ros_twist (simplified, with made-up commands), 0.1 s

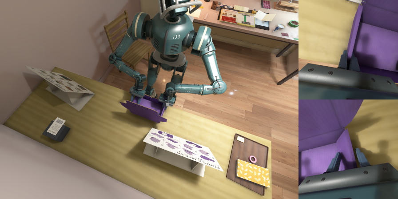R 479 -106 53, 61 -4 -79, -4 -100 2, 47. L 432 126 43, 32 0 -95, 0 -100 0, 9. Base. Camera 854 186 1007, -41 -18 -89, -38 93 -2

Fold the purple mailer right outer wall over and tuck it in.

right_twist: {linear: {x: -0.001, y: 0.001, z: -0.036}, angular: {x: -0.14, y: 0.02, z: -0.03}}
right_gripper: {position: 0.020}
left_twist: {linear: {x: 0.000, y: 0.000, z: 0.000}, angular: {x: 0.00, y: 0.00, z: 0.00}}
left_gripper: {position: 0.000}
cmd_vel: {linear: {x: 0.000, y: 0.000}, angular: {z: 0.00}}
